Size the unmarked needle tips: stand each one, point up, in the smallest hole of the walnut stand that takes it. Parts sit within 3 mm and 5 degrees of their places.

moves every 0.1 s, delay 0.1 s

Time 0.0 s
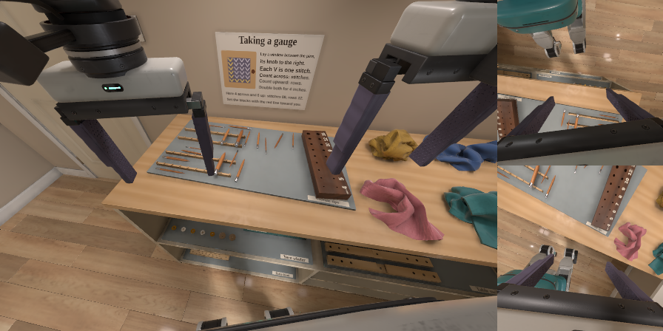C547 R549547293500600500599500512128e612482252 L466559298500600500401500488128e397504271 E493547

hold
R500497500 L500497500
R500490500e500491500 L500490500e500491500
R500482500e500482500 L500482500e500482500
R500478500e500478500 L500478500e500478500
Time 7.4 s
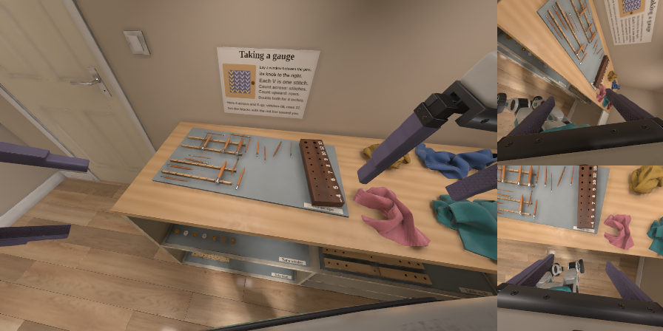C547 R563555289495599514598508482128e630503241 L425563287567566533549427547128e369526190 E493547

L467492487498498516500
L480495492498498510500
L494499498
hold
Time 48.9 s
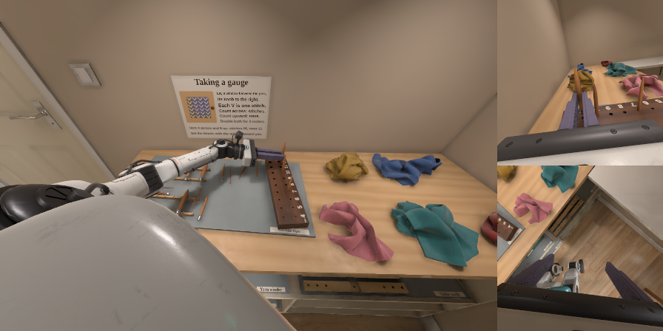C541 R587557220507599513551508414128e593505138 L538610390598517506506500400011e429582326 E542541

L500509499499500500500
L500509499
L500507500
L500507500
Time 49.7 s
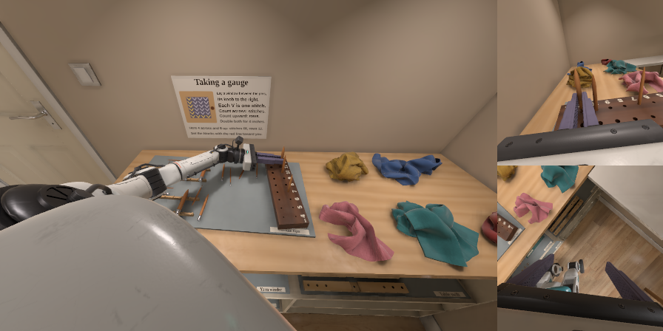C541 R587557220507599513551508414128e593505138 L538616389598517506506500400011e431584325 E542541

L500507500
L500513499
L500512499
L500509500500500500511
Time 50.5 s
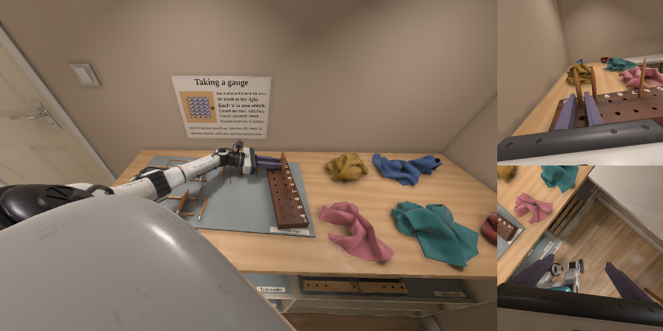C541 R587557220507599513551508414128e593505138 L538621389598517506506500400022e434586325 E542541

hold
hold
L494499500
L487497499
L480496499
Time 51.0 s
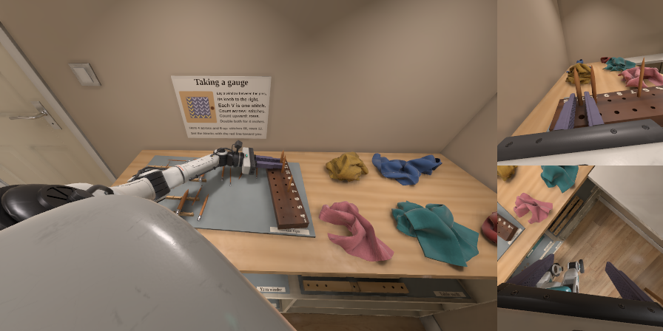C541 R587557220507599513551508414128e593505138 L536620389598517506506500400022e433586324 E542541

L478495499500500501500
L484496499500499503500
L491496500501499505500
L490496500501498510500
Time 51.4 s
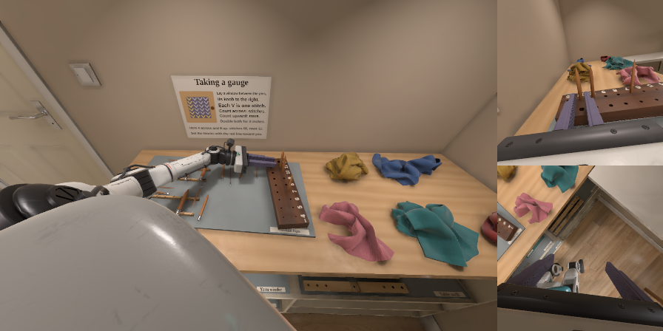C541 R587557220507599513551508414128e593505138 L529619389598520507507500400022e425584323 E542541

L485495500500497514494
L480494498500496515500
L476495498499496515500
L471496498498496515500
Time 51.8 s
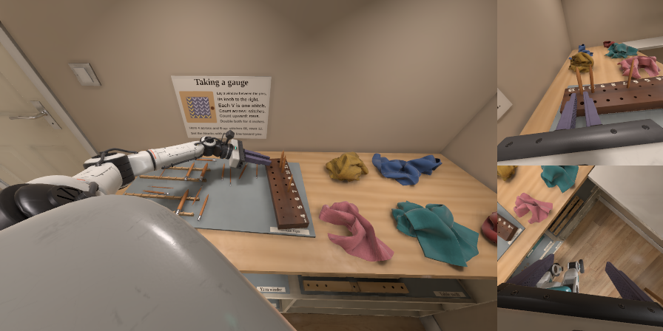C541 R587557220507599513551508414128e593505138 L522616388591540512512503401016e415572325 E542541

L468495499497495515500
L465496499496494515500
L463496498495494514500
L461497498494494513500
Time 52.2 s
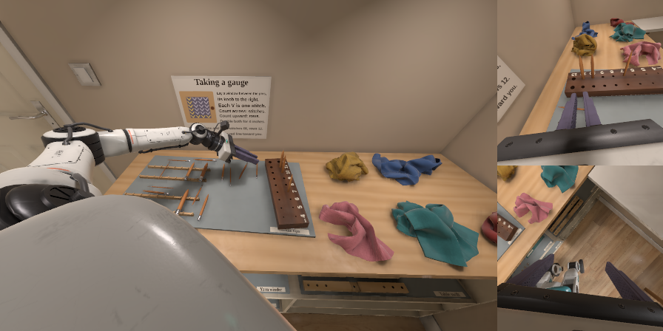C541 R587557220507599513551508414128e593505138 L507614388578560517520501402016e405555325 E542541

L458498498493493512500
L456498498492492511500
L455499498492491511500
L454499498492490510500
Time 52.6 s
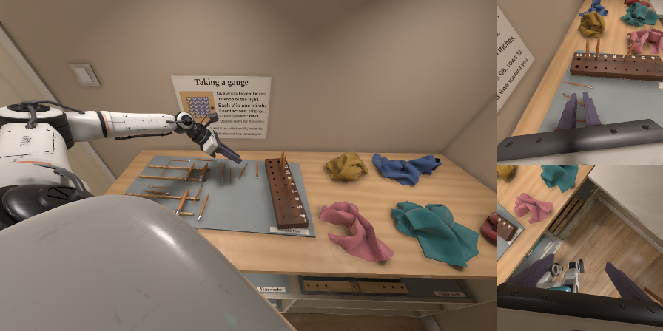C541 R587557220507599513551508414128e593505138 L488613387564574518532496405016e399541321 E542541

L452499498492489509500
L451500497492488508500
L452500498493488507500
L452501498494487506500
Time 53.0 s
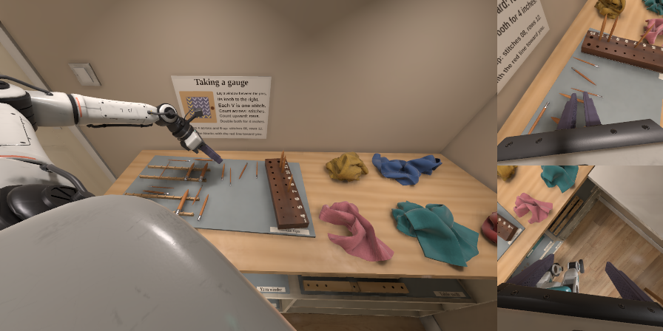C541 R587557220507599513551508414128e593505138 L467613386551584519549490413016e395529316 E542541

L452501499494486505500
L452502499494486505500
L453502499495486504500
L455503498496485504500
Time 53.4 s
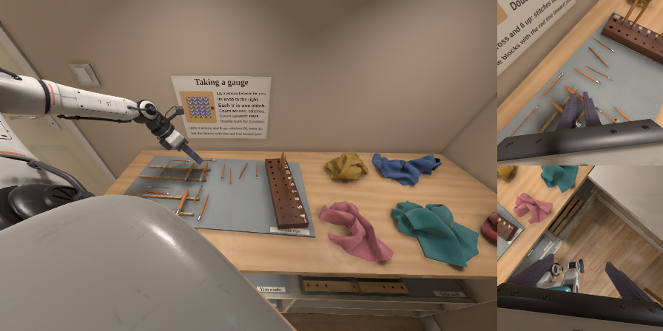C541 R587557220507599513551508414128e593505138 L446614385540589521567487427016e393519311 E542541

L456503499497485504500
L457504499497485504500
L460504500497485504500
L463504500498485504500
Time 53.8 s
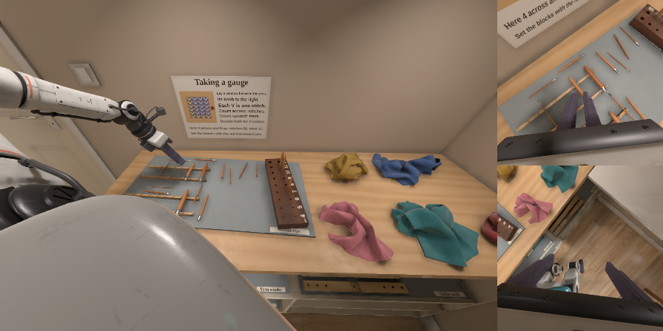C541 R587557220507599513551508414128e593505138 L427615385530592525582488445016e392513307 E542541

L465505500499484504500
L468505500500484504500
L472506500500485504500e503493499
L476507501501485504500
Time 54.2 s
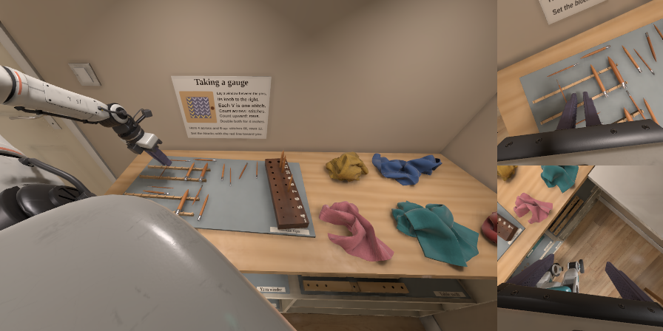C541 R587557220507599513551508414128e593505138 L412617385518594529594492466016e393509306 E542541

L479507501501484504500
L484508501501484504500
L489508502502486504500
L494507502501492503500
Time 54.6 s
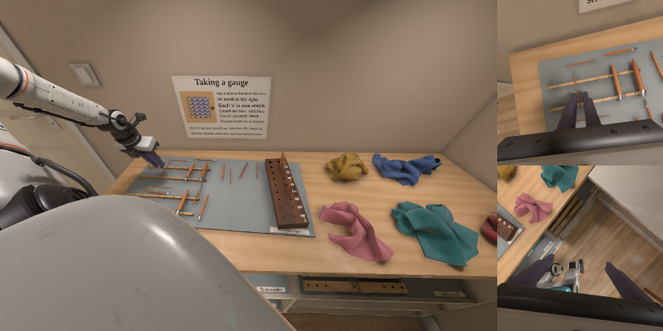C541 R587557220507599513551508414128e593505138 L404621385506594533599498489016e397505308 E542541

L498505502
L499504501
L499504501
hold
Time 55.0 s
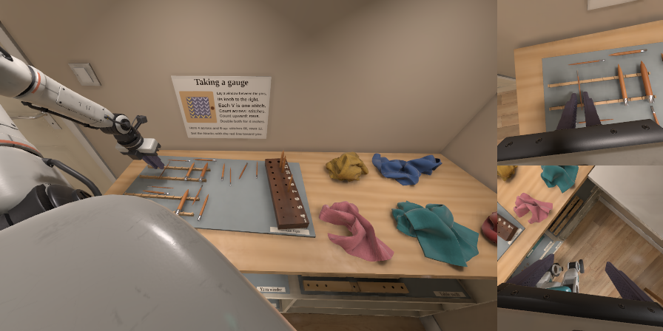C541 R587557220507599513551508414128e593505138 L402623386502594534600500494016e400505311 E542541

hold
hold
L500511505
L500521509
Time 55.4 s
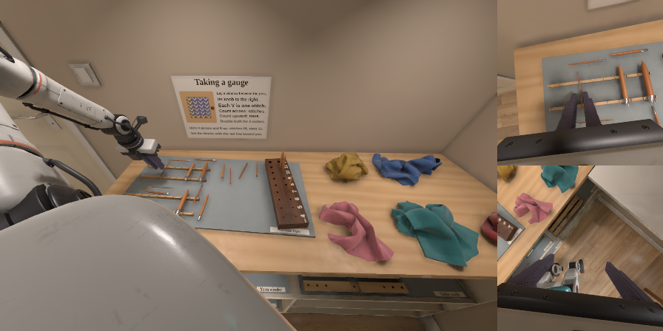C541 R587557220507599513551508414128e593505138 L402624386502594534600500493016e400505312 E542541

L501522508
L500516506
L500509503501501500500
L500505501
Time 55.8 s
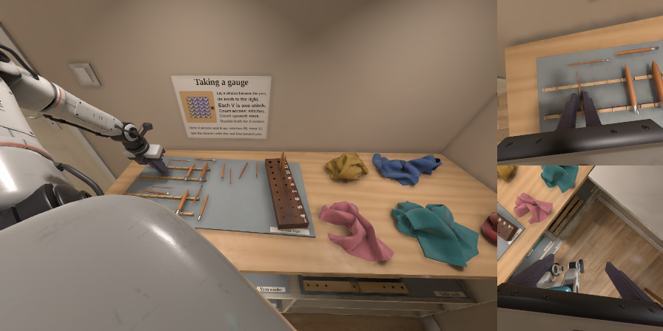C541 R587557220507599513551508414128e593505138 L402632390503594534600500493016e400513316 E542541

hold
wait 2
L500500500500500500484
hold
hold
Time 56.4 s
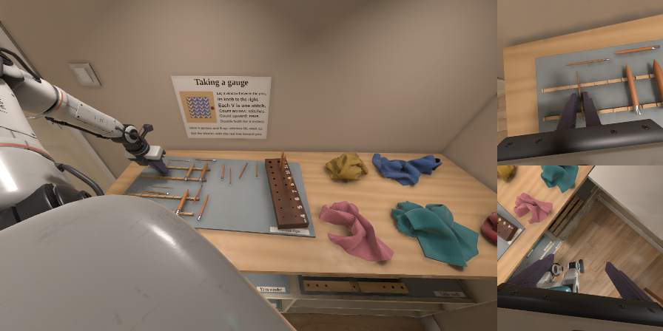C541 R587557220507599513551508414128e593505138 L402633390503594535600500492016e399514316 E542541

hold
hold
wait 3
L501496500
L501491500499500500500
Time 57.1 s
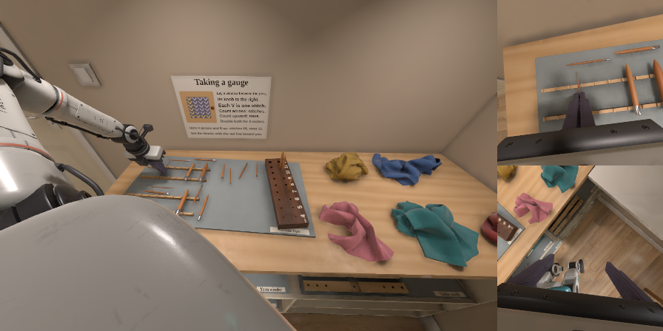C541 R587557220507599513551508414128e593505138 L402633390503594535600500492003e399514316 E542541

L504486498495500498500
L507484496490501494500
L512483494487501492500
L516483492486501491500
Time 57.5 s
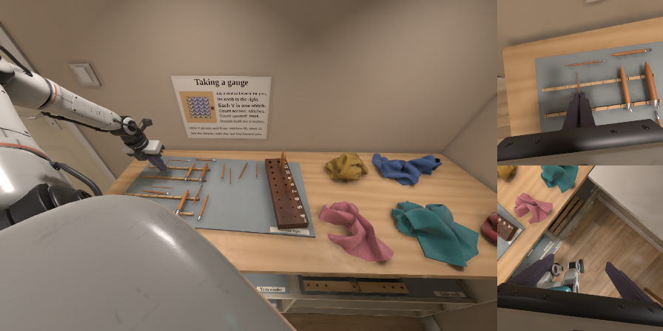C541 R587557220507599513551508414128e593505138 L404627389507596527600495492003e398513314 E542541

L519483491487501491500
L522484489487501491500
L525484487487501490500
L527484486487500490500
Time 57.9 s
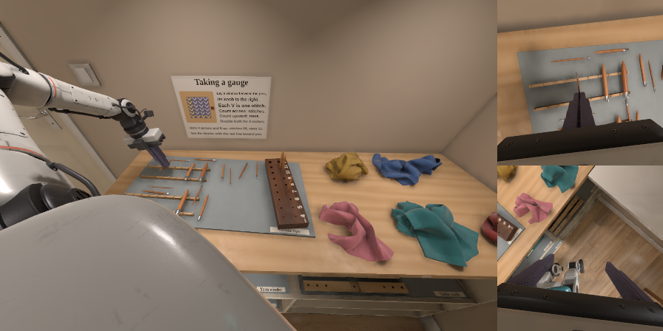C541 R587557220507599513551508414128e593505138 L412620385520598508598481493003e397516315 E542541

L530485485487499490500
L532486483488499490500
L535487482488499489500
L537486482488498489500
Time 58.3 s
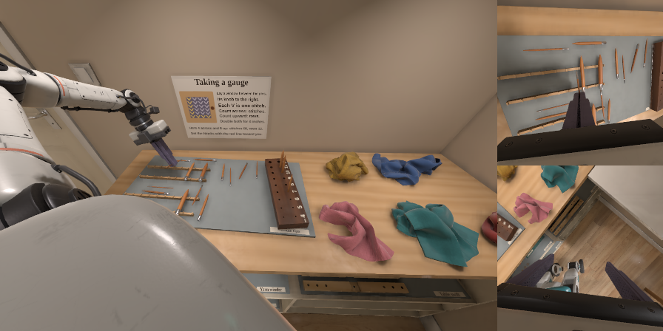C541 R587557220507599513551508414128e593505138 L425613378534593490594465499003e397520317 E542541

L538487481488497489500
L539487480489496489500
L541488479489495489500
L542489479489495489500
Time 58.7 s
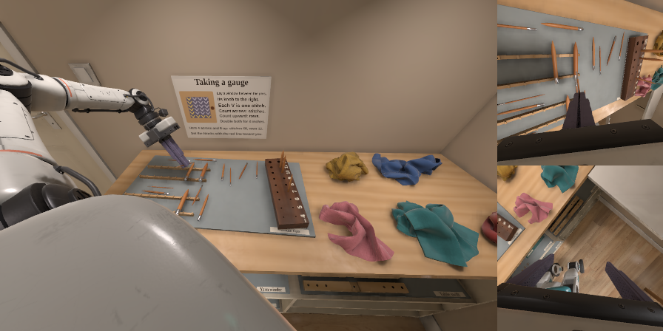C541 R587557220507599513551508414128e593505138 L442607370550583476587451510003e397522317 E542541

L542490479489495490500
L543490479489494490500
L543491479489492490500
L543492479489492491500
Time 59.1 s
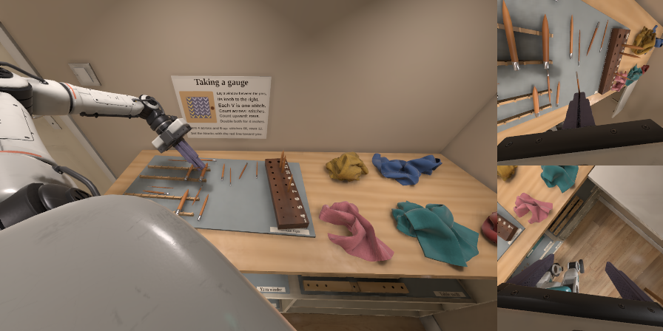C541 R587557220507599513551508414128e593505138 L461603360564570468577442526003e397524317 E542541

L543492479490492492500
L543493479489491493500
L542494479489490494500
L541495480489490494500
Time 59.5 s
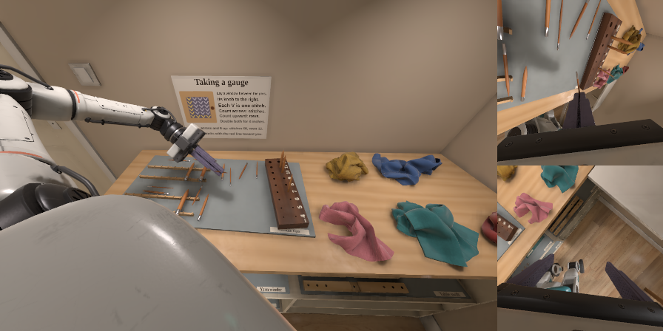C541 R587557220507599513551508414128e593505138 L480599351576556466565439546003e396524317 E542541

L540496480489490495500
L539497480488490496500
L538498481488490497500
L537499483488490498500
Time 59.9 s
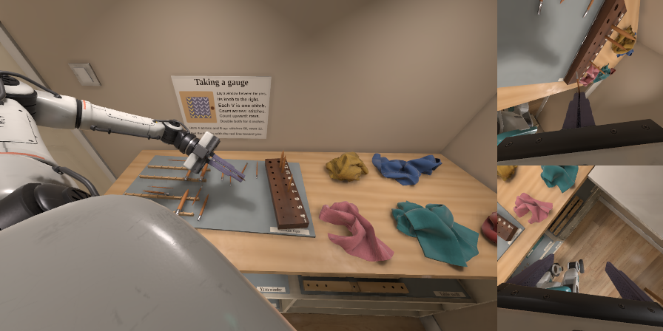C541 R587557220507599513551508414128e593505138 L498597342584544470552445565003e396527318 E542541

L535500484488490499500
L532501484487491500500
L530502485487492501500
L528504486487492502500
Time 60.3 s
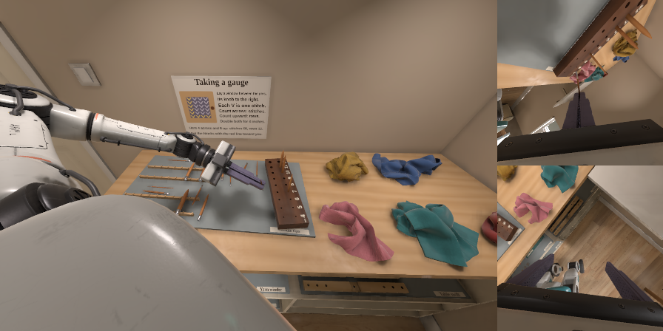C541 R587557220507599513551508414128e593505138 L514597334589537474541458581003e397534320 E542541

L525505488487492502500
L522505489486493502500
L519507491486494502500
L516508492486494503500
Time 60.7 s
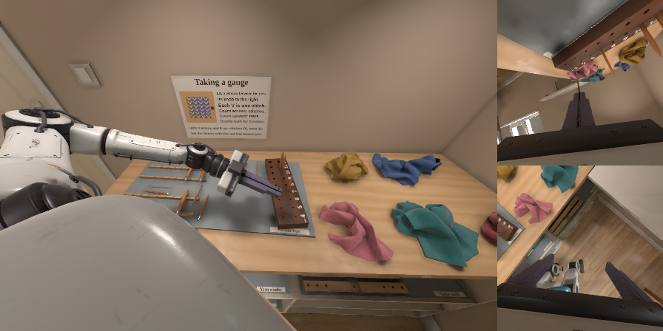C541 R587557220507599513551508414128e593505138 L525599329591535477532477592003e399545321 E542541

L512509494486495503500
L509510496488497503500
L505510498493498502500
L502508498
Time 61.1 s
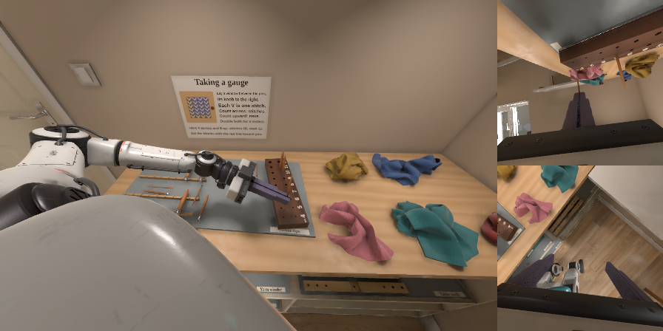C541 R587557220507599513551508414128e593505138 L531603326591534477526498597003e402554323 E542541

L500506499
L500504500
hold
L500501500
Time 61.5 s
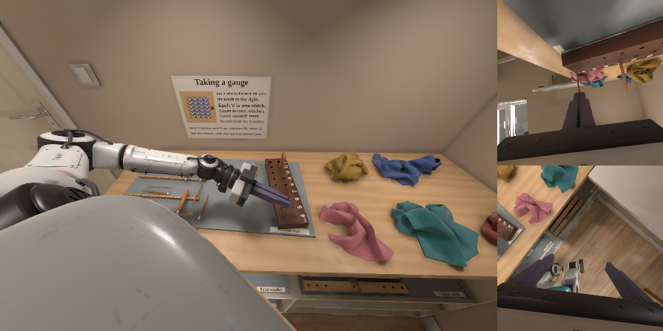C541 R587557220507599513551508414128e593505138 L531606326591534477525500597003e402556323 E542541

hold
hold
L499504500
L499507500
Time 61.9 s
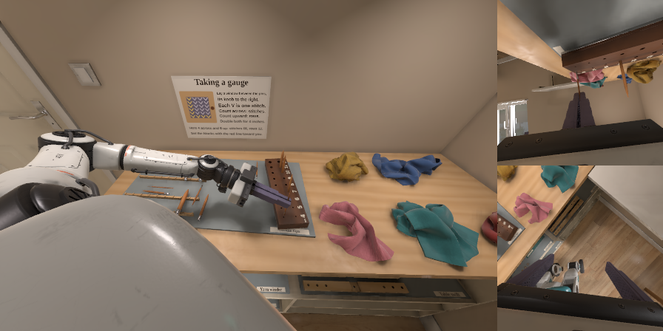C541 R587557220507599513551508414128e593505138 L531606326591534477525500597003e402556323 E542541

L499507500
L500506500
L500506500
L500507500
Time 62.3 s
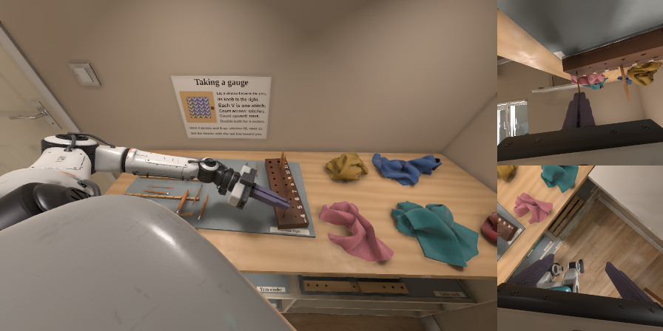C541 R587557220507599513551508414128e593505138 L531610326591534477525500597003e403558322 E542541

L500505500
hold
hold
hold
L500507500
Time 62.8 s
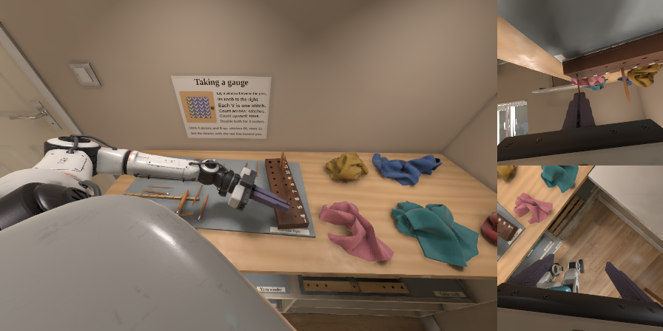C541 R587557220507599513551508414128e593505138 L531611325591534477525500597003e403559322 E542541

L500513500
L500512500
L500507500500500500511
L500504500
